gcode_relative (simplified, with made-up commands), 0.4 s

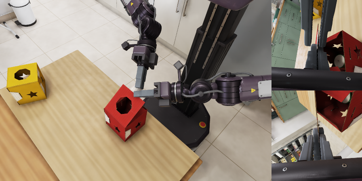R 437 9 968, 71 51 -50, -57 -1 -82, 12. L 458 23 948, 54 -76 -36, -56 0 -83, 0. Base. Camera 763 289 1495, -45 -41 -79, -72 70 5

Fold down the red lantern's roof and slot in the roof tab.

T1 G91 G1 X-4.0 Y-0.2 Z-2.8 A0.0 B0.0 C0.0 S12.0
T2 G91 G1 X0.2 Y-0.5 Z0.2 A-0.2 B-0.1 C-0.3 S0.0
